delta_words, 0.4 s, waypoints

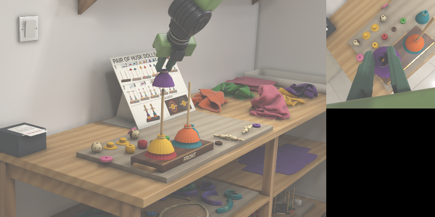R 8 279 1611, -28 75 61, 91 0 41, 23. Camera 1389, 1 24 97, 100 -3 0

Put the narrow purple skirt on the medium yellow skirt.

R left 1 down 112 close 6
